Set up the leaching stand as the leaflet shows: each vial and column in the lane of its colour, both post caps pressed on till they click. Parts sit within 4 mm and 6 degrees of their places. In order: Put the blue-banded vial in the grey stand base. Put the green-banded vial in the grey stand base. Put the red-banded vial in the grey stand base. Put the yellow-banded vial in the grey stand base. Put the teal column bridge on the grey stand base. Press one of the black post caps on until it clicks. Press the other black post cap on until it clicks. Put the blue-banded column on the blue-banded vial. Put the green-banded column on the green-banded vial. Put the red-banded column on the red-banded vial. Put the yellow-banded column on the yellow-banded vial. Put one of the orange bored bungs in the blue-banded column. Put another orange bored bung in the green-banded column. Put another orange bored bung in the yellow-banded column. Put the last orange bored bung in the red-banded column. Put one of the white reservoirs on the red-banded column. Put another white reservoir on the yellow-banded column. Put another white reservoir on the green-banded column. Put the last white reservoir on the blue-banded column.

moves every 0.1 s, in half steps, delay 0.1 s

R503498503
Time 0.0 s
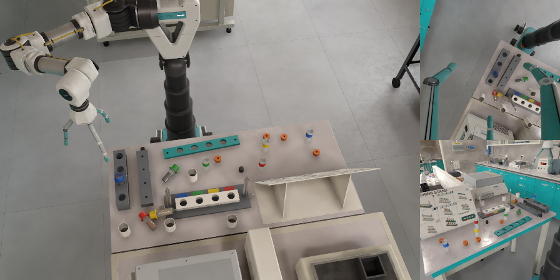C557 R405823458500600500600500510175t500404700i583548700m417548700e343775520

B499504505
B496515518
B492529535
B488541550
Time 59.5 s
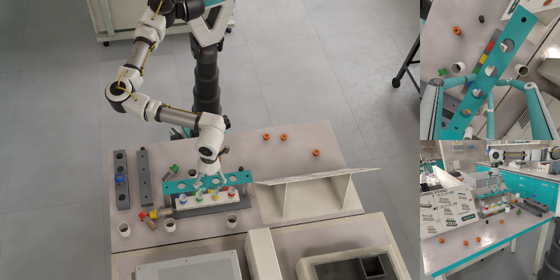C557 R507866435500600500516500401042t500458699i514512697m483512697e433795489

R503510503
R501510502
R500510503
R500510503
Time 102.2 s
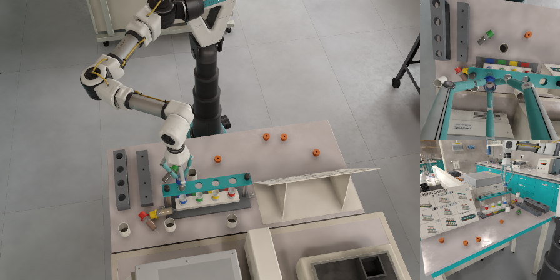C557 R482851435503600499597497474022t500483698i515509699m484509699e412788498

R503538503t500510498i485489494m516492494
R500540503
R500542503
R501538504
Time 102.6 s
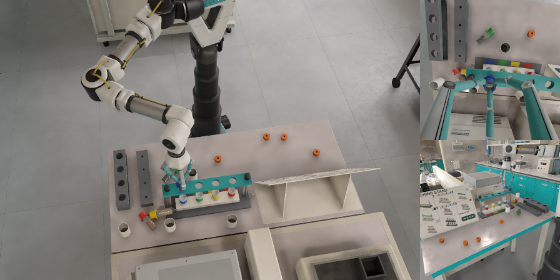C557 R482858435503600499597497474022t500482699i515507699m485509699e412790498

R501532504i484491494m514492495e497504503
R503524503
R501516502
R501510502
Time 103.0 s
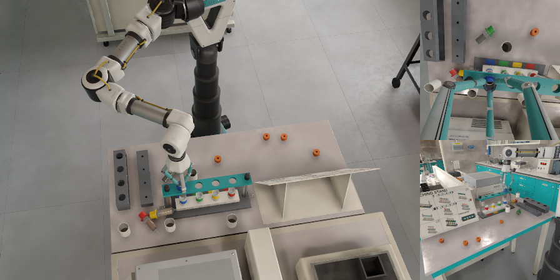C557 R482863435503600499597497474022t500482699i515508699m485509699e412791498

hold
R501500504
hold
hold
hold
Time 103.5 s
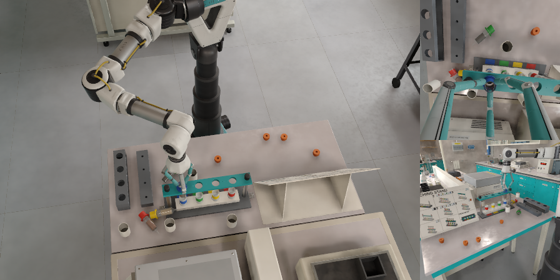C557 R482864435503600499597497474022t500482699i515508699m485509699e412791498

Rt500505498i492496497m507496497
Rt500499500i500500501m500499500
Ri501500500m499500500
Rt500498500i502500500m499501500
Rt500498500i502501499m499501500
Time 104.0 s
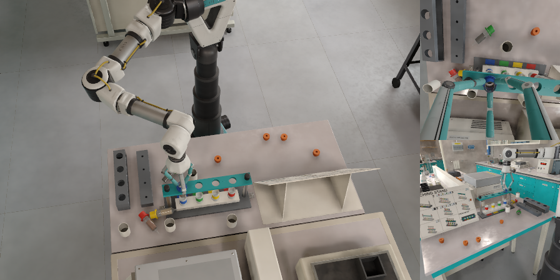C557 R482864435503600499597497474026t500481699i517509700m483510699e412791499

Rt500497500i502501500m498501500
Rt500492500i507505500m493504500
hold
hold
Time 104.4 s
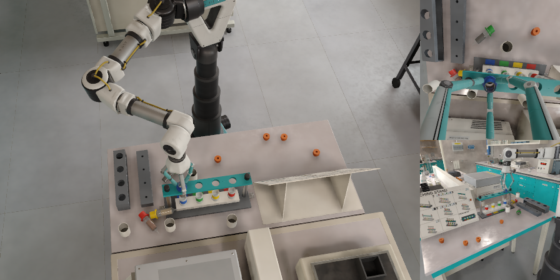C557 R482864435503600499597497474040t500473699i523513699m477514699e412791499

hold
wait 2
R500474503
R501452507t500498500i502502500m498501500
R498436531500498500500
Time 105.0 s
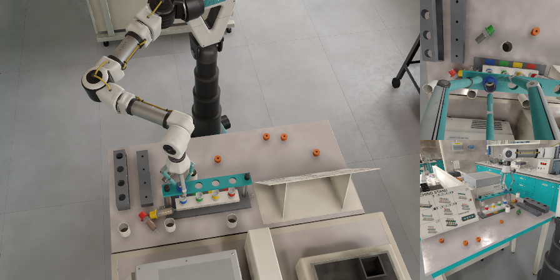C557 R482862435503600499597497474043t500472699i524514699m475514699e412790499

R492436562501496502500i502501500
R487460595500492503500
R481488619500492503500
R480514633503490503500
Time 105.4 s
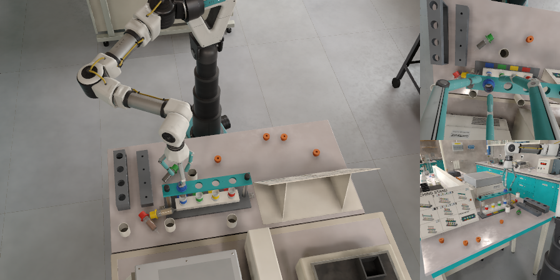C557 R480854445502600499597498477048t500470699i526515699m474515699e405787503

R480526633503490503500
R482542629503490503500
R483560618501492502500
R485584600503492500500
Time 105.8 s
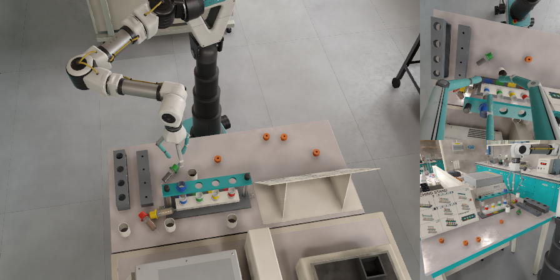C557 R477859466500600499598499482048t500470699i526515699m474515699e395787512

R490604580503494500500
R493618553
R496622532e497522508
R499612517
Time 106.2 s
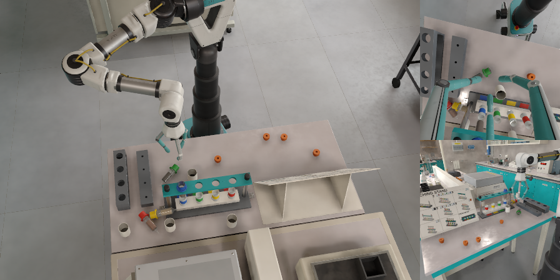C557 R475876478500600500599500485048t500470699i526515699m474515699e392790516

R499592508
R500560506
R501530504
hold
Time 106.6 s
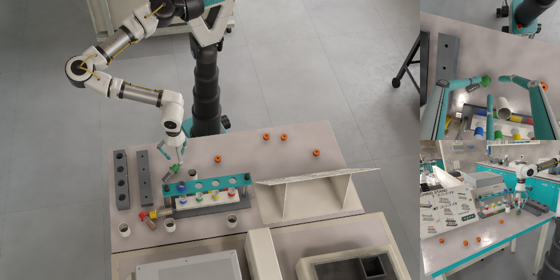C557 R474891480500600500599500485048t500470699i526515699m474515699e394794515

hold
hold
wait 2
R501514502
R501530502
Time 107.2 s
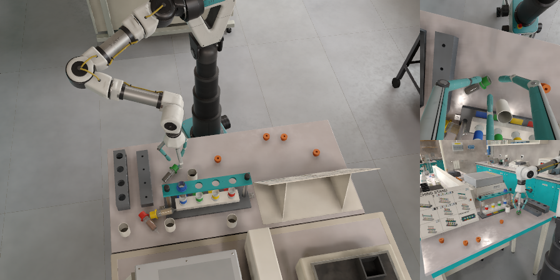C557 R474892480500600500599500485048t500470699i526515699m474515699e394794515

R501542502
R501544502
R501542502
R503538503
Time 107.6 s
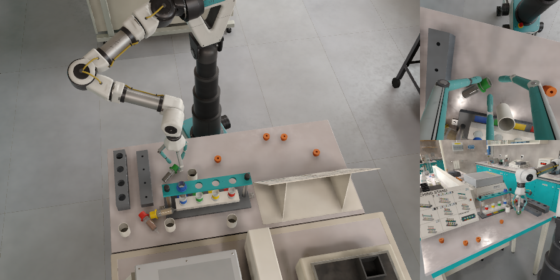C557 R474899479500600500599500485048t500470699i526515699m474515699e395797514

R501526504
R500512503498500501500
hold
Rt500502500i498499500m502499500
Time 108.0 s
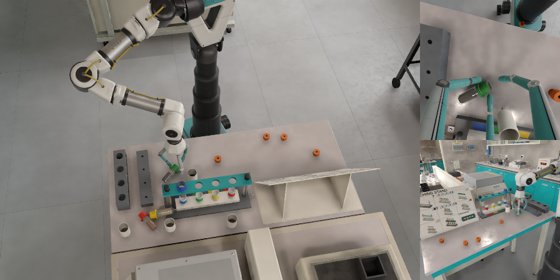C557 R474903479500600500599500485048t500470699i526515699m474515699e396799514

Rt500508500i493496500m506496500
Rt500511500i490494500m509494500
Rt500510500i491495500m509494500
Rt500502500i497498499m503499500
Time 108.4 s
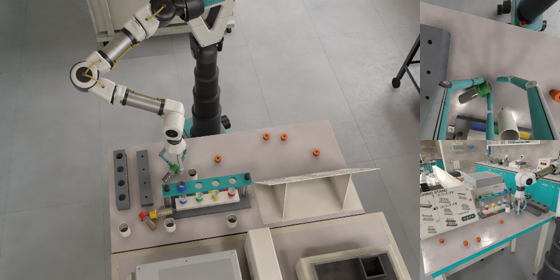C557 R474903479500600500599500485031t500479699i519511700m480511699e396799514

Ri499500499m502499499
hold
Rt500504499i498499500m503496499
hold
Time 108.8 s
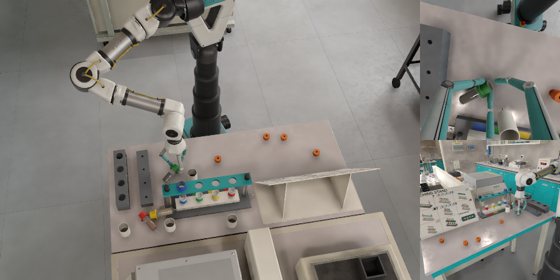C557 R474903479500600500599500485029t500479699i516510699m481512699e396799514

hold
hold
R501478502t500502500
R501460502
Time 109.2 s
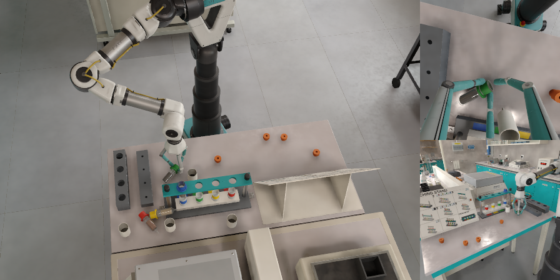C557 R474903479500600500599500485027t500480699i514509699m481512699e396798514

R501442502
R501432504
R501422504
R501412502
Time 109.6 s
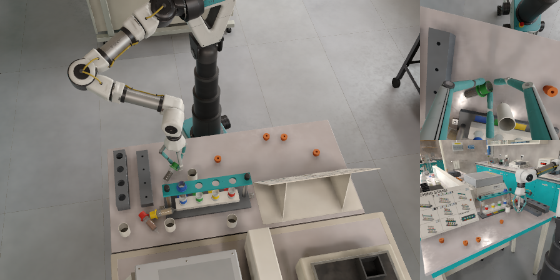C557 R474894479500600500599500485027t500480700i514508699m481511699e394795515

R501406502
R503400503
R501388504
R503374503
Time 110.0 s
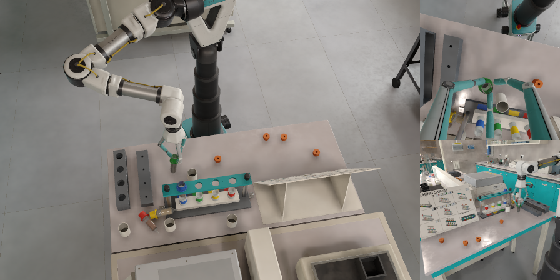C557 R474879479500600500599500485026t500480700i514508699m481511699e392790516

R508366493
R516364481
R530374458501504502500e530478464
R545390435501506502500e551486446
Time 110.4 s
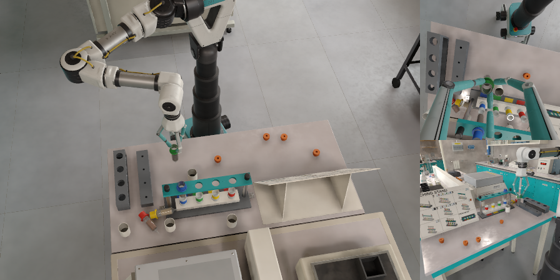C557 R476858477500600499599500485026t500480700i514508699m481511699e393785514

R559410412502508499500e570490432
R567428400500508500500
R572438393500508500500
R572444391500508500500
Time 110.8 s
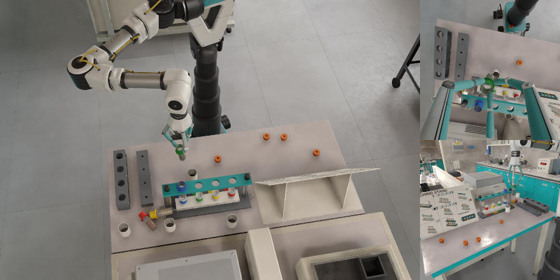C557 R485843463500600500598500481026t500480700i514508699m481511699e406784502

R574448389498508501500
R570456395498508501500
R556490421497508500500
R535522449
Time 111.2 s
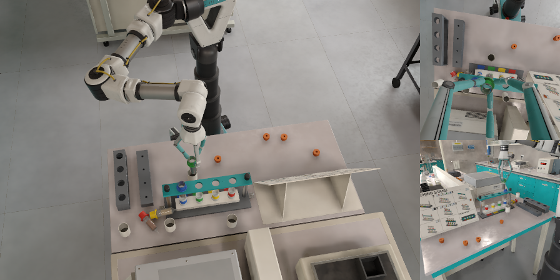C557 R497836444500600501597501476026t500480700i514508699m481511699e423784491

R517532477
R506520492
hold
hold
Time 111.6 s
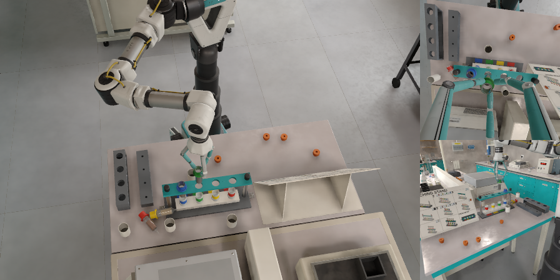C557 R500840439500600500597500475026t500480700i514508699m481511699e426786490

hold
R501498504
hold
hold
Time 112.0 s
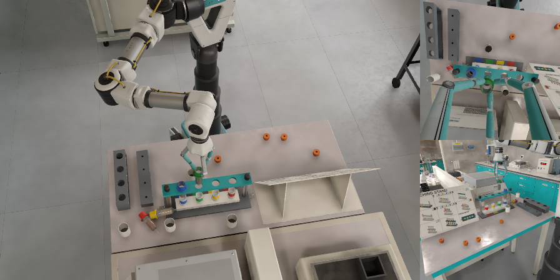C557 R500840439500600500597500475026t500480700i514508699m481511699e426786490

R501506504503500500500
R501514504506500500500
R501526504
R501534504
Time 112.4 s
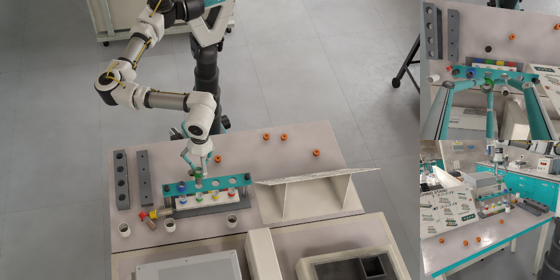C557 R500842439500600502597500475026t500480700i514508699m481511699e426787490

R501532504e498510501
R500526503e498506501
R500518503500500500500e498504501
R500516503e498506501
